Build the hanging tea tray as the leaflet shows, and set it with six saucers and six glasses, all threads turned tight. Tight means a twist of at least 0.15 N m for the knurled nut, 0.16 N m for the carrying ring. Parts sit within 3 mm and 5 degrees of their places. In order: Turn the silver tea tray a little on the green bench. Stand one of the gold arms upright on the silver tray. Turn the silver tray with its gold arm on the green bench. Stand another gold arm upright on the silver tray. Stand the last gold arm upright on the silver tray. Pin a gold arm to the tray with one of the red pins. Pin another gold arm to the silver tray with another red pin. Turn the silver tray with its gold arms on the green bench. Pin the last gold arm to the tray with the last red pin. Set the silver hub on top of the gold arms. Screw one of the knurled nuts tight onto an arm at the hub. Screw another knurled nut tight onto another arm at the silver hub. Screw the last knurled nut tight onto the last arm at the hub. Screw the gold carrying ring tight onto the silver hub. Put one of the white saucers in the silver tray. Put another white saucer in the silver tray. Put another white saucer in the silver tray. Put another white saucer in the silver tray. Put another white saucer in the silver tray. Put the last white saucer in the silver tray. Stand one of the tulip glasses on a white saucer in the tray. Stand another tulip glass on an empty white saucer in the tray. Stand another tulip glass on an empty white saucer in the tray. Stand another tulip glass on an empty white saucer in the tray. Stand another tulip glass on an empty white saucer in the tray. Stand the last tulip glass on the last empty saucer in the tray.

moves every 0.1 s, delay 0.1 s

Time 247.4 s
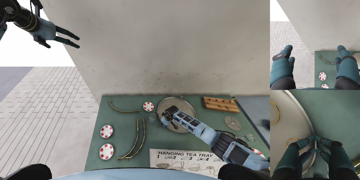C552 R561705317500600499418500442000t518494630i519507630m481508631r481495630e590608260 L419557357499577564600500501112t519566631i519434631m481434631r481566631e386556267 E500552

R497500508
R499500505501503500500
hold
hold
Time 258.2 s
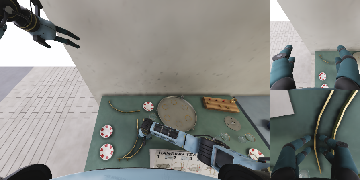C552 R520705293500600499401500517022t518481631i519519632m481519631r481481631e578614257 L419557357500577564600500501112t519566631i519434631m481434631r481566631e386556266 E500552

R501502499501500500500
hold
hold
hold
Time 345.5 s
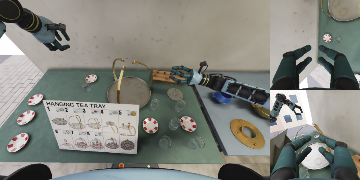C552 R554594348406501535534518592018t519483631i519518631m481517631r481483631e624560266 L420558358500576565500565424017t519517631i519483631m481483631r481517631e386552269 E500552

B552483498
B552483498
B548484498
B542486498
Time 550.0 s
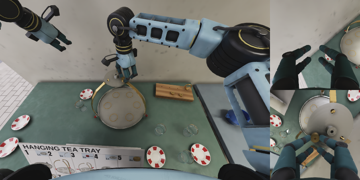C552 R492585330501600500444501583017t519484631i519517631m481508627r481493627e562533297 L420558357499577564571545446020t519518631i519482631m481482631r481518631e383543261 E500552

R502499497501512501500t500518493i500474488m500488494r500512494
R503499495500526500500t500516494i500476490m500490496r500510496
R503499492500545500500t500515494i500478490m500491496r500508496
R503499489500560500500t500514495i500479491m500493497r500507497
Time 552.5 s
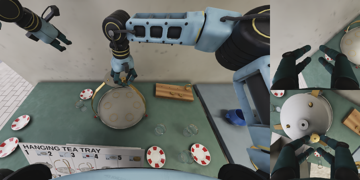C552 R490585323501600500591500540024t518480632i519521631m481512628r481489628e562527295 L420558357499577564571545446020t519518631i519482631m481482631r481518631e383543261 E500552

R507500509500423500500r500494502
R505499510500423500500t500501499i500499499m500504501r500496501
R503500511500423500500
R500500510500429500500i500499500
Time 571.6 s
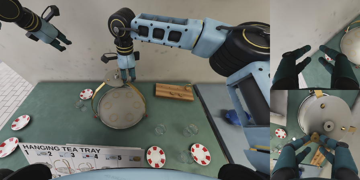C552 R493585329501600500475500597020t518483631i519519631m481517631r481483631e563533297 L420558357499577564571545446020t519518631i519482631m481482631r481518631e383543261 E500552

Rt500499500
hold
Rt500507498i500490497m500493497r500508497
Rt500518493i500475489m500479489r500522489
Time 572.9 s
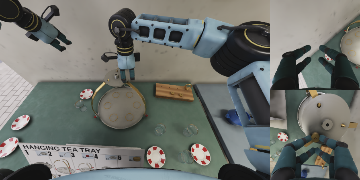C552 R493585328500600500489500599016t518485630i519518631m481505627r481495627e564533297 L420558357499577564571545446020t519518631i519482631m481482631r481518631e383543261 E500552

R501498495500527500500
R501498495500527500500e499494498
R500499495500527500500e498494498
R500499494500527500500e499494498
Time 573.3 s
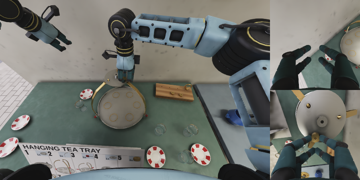C552 R493585327501600500516500599016t518485630i519518631m481505627r481495627e564532297 L420558357499577564571545446020t519518631i519482631m481482631r481518631e383543261 E500552

R500499494500527500500e499495498
R499499494500527500500
R499499495500526501500
R499499495500526500500
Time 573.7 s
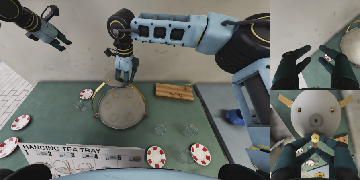C552 R493585325501600500548500588016t518485630i519518631m481505627r481495627e564529296 L420557357499577564571545446020t519518631i519482631m481482631r481518631e383543261 E500552

R499499495500526500500
R498499495500527500500
R498499496500527500500
R498499496500527500500
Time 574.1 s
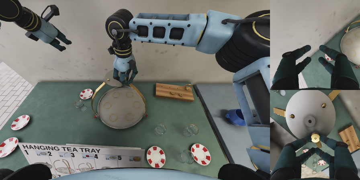C552 R492585324501600500572500570016t518485630i519518631m481505627r481495627e563528295 L420557357499577564571545446020t519518631i519482631m481482631r481518631e384543261 E500552

R498499496500527500500
R498499496501527501500
R497499497501527501500
R497499497500526500500
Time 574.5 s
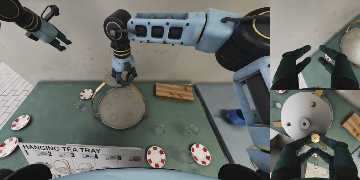C552 R491585323501600500588500548016t518485630i519518631m481505627r481495627e562527295 L420557357499577564571545446020t519518631i519482631m481482631r481518631e384543261 E500552

R497499497500526500500
R497499497500527500500
R497499498500527500500
R498499498500522500500
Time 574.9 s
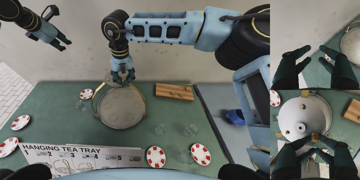C552 R490585323501600500599499517016t518485630i519517631m481505627r481495627e561526294 L420557357499577564571545446020t519518631i519482631m481482631r481518631e384543261 E500552

R499499498500514501500
hold
hold
hold
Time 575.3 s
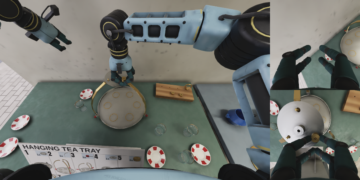C552 R489585323500600499600500501016t518485630i519517631m481505627r481495627e560525294 L420557357499577564571545446020t519518631i519482631m481482631r481518631e384543261 E500552

R501499499500500500500
hold
hold
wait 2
R503499498501489501500t500514494i500476489m500485491r500516491
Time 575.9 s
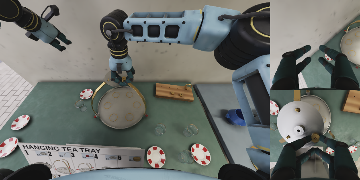C552 R489585323500600499600500501016t518485630i519517631m481505627r481495627e560525294 L420557357499577564571545446020t519518631i519482631m481482631r481518631e383543261 E500552

R505499499501477501500t500501499i500498499m500498499r500502499
R507499500501459501500t500498500i500502500m500502500r500498500
R509499501500446500500t500496500i500504500m500504500r500496500
R510499504500437500500t500494500i500506500m500509501r500490501
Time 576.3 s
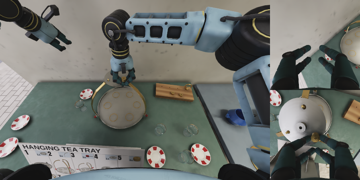C552 R490585323500600500596500529021t518483630i519520631m481507628r481493628e561526295 L420557357499577564571545446020t519518631i519482631m481482631r481518631e383543261 E500552

R510499506500433500500t500493500i500505500m500512502r500488502
R508500507500431500500t500497501i500503500m500511503r500488503
R507500508500431500500i500499500m500509502r500491502e502509503
R505500509500431500500m500505502
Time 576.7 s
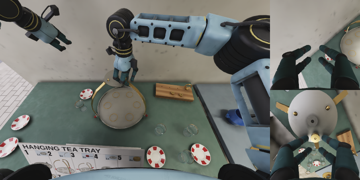C552 R492584325500600500550500587032t518477631i519525631m481518630r481482630e564530296 L420557357499577564571545446020t519518631i519482631m481482631r481518631e383543261 E500552

R503500509500433500500m500503501
R502500508500441500500m500502501r500498501
R500499506500454500500
R500500503500471500500
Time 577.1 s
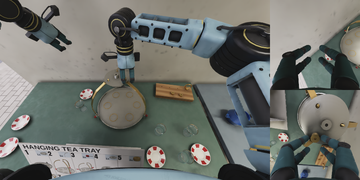C552 R493585329500600499481501598029t518477631i519523631m481522631r481478631e563533297 L420558357499577564571545446020t519518631i519482631m481482631r481518631e383543261 E500552

R500500501
hold
hold
hold
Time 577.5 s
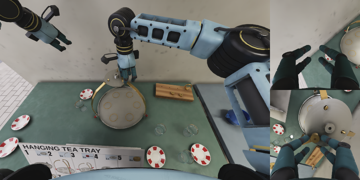C552 R493585329500600499463501593029t518477631i519523631m481523631r481477631e563534297 L420558357499577564571545446020t519518631i519482631m481482631r481518631e383543261 E500552

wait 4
R500499501500486501500
R500499502500474501500
R500499502500475500500
hold
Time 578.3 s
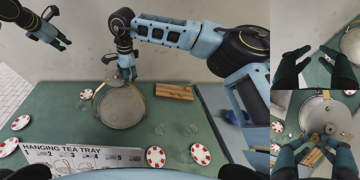C552 R493585330500600499457501590029t518477631i519523631m481523631r481477631e562535298 L420558357499577564571545446020t519518631i519482631m481482631r481518631e383543261 E500552

R501500499500494500500
R501500499
hold
hold
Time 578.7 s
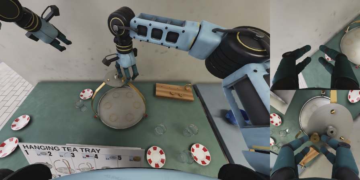C552 R493585330500600499441501581029t518477631i519523631m481523631r481477631e562535298 L420558357499577564571545446020t519518631i519482631m481482631r481518631e383543261 E500552

Rt501510500i500489500m500490500r500506500
hold
Rt500505500i500494500m500495500r500506500
Rt500499500i500501500m500495500r500506500
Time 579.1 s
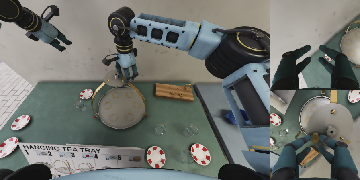C552 R492585330500600499441501581019t519483632i519518632m481515631r481481631e562535298 L420558357499577564571545446020t519518631i519482631m481482631r481518631e383543261 E500552

Rt500503499i500497499m500499500r500502500
Rt500513495i500481493m500484493r500515494
Rt500523490i500468484m500472484r500528485
Rt500529485i500460475m500465476r500534477
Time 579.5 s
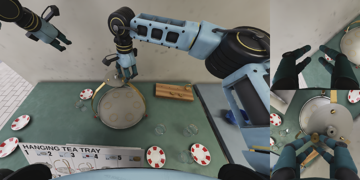C552 R492585330500600499441501581018t519483631i519517631m481508629r481490629e562535298 L420558357499577564571545446020t519518631i519482631m481482631r481518631e383543261 E500552

Rt500527486i500462476m500475482r500525482
Rt500526487i500463477m500477484r500524484
R501499499500504500500t500524488i500464479m500478485r500523485
R502499498500512500500
R503499497500519500500i500465479m500478486r500522486
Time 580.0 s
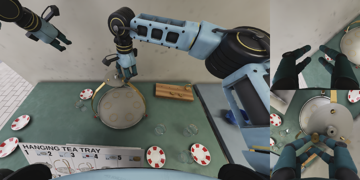C552 R492585330500600499443501582016t518484631i519517631m481504627r481494628e562535298 L420558357499577564571545446020t519518631i519482631m481482631r481518631e383543261 E500552

R503499496501524500500
R503499496500523500500
R500499500500493500500
hold
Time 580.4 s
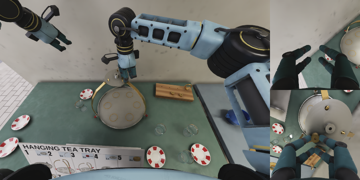C552 R493585329500600500463500593016t518484631i519517631m481504627r481494628e563535298 L420558357499577564571545446020t519518631i519482631m481482631r481518631e383543261 E500552

hold
hold
hold
R501500498500505500500
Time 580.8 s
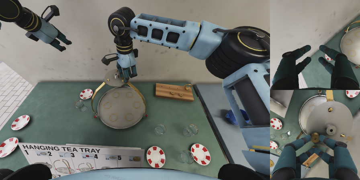C552 R493585330500600499450501587016t519484631i519517631m481504627r481494628e562535298 L420558357499577564571545446020t519518631i519482631m481482631r481518631e383543261 E500552

R502500497500510500500
R502499496500514500500
R502499496500514500500
R502499497500510500500
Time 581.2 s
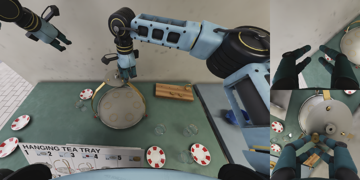C552 R493585330500600500457500591016t518484631i519517631m481504627r481494628e562535298 L420558357499577564571545446020t519518631i519482631m481482631r481518631e383543261 E500552

hold
hold
hold
hold
R501500498500504500500
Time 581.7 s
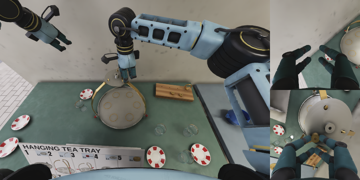C552 R493585329500600500465501594016t518484631i519517631m481504627r481494628e563535297 L420558357499577564571545446020t519518631i519482631m481482631r481518631e383543261 E500552

R501500498500507500500
R501499498500507500500
hold
hold
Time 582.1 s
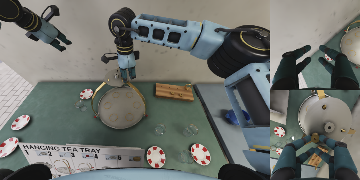C552 R493585329500600500471501596016t518484631i519517631m481504627r481494628e563535298 L420558357499577564571545446020t519518631i519482631m481482631r481518631e383543261 E500552

Rt501523489i499465479m500479486
Ri499465479
Ri499465479
R501500498500502501500i499465479
R501500498500504501500i498465479
Ri498465479
R501499498500503500500i498465479
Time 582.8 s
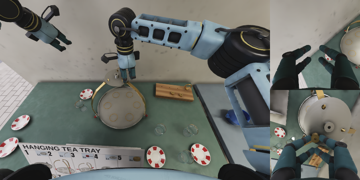C552 R493585329500600500472500596016t518484631i519517631m481504627r481494628e563535297 L420558357499577564571545446020t519518631i519482631m481482631r481518631e383543261 E500552

Ri498465479
Ri498465479
Ri498465479
R501499499500501500500i498465479r500521486
Rt501518492i498472486m500483490r500517490
Rt500506498i499490497m500494497r500506497
Rt500499500i500501500m500501500r500499500
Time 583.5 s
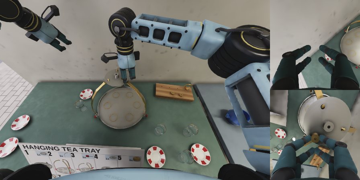C552 R493585329500600500475500597016t518484631i519517631m481504627r481494628e563534297 L420558357499577564571545446020t519518631i519482631m481482631r481518631e383543261 E500552

Rt500497500i500503500m500503500r500497500
Rt500495500i500505500m500505500r500496500
Rt501492500i500507499m500513502r500489502
Rt501494500i500505499m500514503r500488502
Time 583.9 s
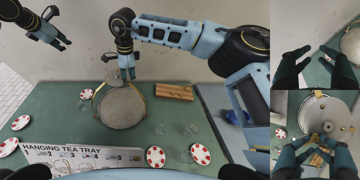C552 R493585329500600499475500597023t518481631i519520632m481507627r481491628e563534297 L420558357499577564571545446020t519518631i519482631m481482631r481518631e383543261 E500552

Rt501498500i500502500m500513503r500489503
hold
Ri500499500m500505501r500496501
hold
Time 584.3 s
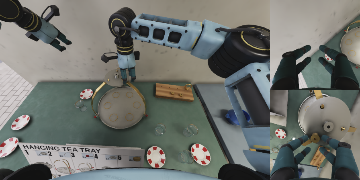C552 R493585329500600499475500597032t519476631i519525631m481521630r481479631e563534297 L420558357499577564571545446020t519518631i519482631m481482631r481518631e383543261 E500552

hold
R502497499t500499500i500501500m500503500r500498500
R502493499r500498500
R502486499
R504481500500501501500
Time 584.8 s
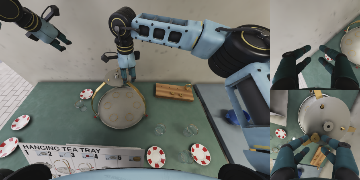C552 R493584329500600499475500597032t519476631i519524631m481524631r481476631e563534297 L420558357499577564571545446020t519518631i519482631m481482631r481518631e383543261 E500552

R511478505500504501500
R521477511500507502500
R535481518500512503500
R549485523500515503500
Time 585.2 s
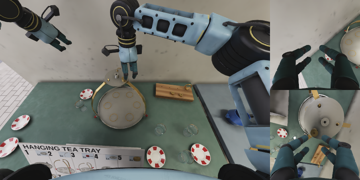C552 R496578331499600499478500598033t519475631i519525631m481525631r481475631e565532297 L420558357499577564571545446020t519518631i519482631m481482631r481518631e384543261 E500552

R562491526500516502500
R570496526500516502500e544501491
R574502524500515501500
R575508521500513500500
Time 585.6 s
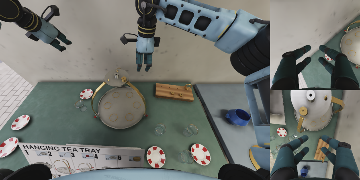C552 R510574338496600500493500600033t519475631i519525631m481525631r481475631e577532295 L420558357499577564571545446020t519518631i519482631m481482631r481518631e383543261 E500552

R573518518500512499500
R571528515500510498500
R567538513500509498500
R562546511500508498500
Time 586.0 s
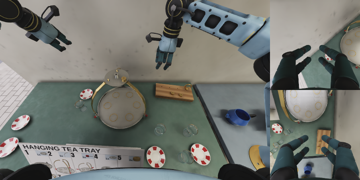C552 R536579346495600501509500600033t519475631i519525631m481525631r481475631e592535291 L420558357499577564571545446020t519518631i519482631m481482631r481518631e383543261 E500552

R556553509500507498500
R551559507500506498500
R547564505500505498500e517522491
R543566504500505498500
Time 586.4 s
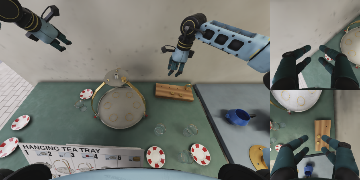C552 R555595350497600500518500598033t519475631i519525631m481525631r481475631e601543287 L420558357499577564571545446020t519518631i519482631m481482631r481518631e383543261 E500552

R539568504500504498500
R535569503500504498500
R529568502
R523563501501503499500
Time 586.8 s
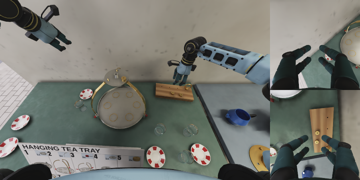C552 R568617352499600500523501597033t519475631i519525631m481525631r481475631e605550285 L420557357499577564571545446020t519518631i519482631m481482631r481518631e383543261 E500552

R516554500
R510543500
R505530500
R502519500
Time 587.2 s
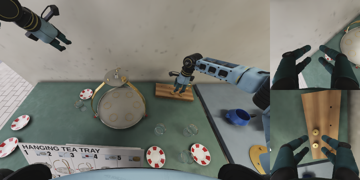C552 R575636352499600500525501597033t519475631i519525631m481525631r481475631e604558285 L420557357499577564571545446020t519518631i519482631m481482631r481518631e383543261 E500552

R501510499
R500504499
R500501499500500500500
hold
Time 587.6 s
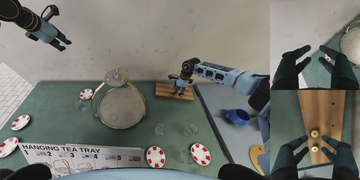C552 R575641353500600500525500597033t519475631i519525631m481525631r481475631e603560285 L420557357499577564571545446020t519518631i519482631m481482631r481518631e383543261 E500552

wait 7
R499499499
hold
hold
hold
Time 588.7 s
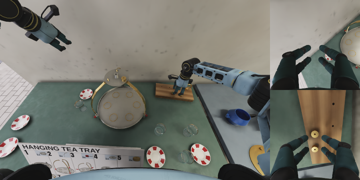C552 R575641353500600500525500597033t519475631i519525631m481525631r481475631e603560285 L420557357499577564571545446020t519518631i519482631m481482631r481518631e383543261 E500552

R500502499
R500504499
R500508499
R500510498
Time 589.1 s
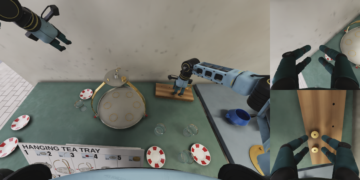C552 R575642353500600500525500597033t519475631i519525631m481525631r481475631e603560286 L420557357499577564571545446020t519518631i519482631m481482631r481518631e383543261 E500552

R500512498500500499500
R500513499
R500511499
R500509499
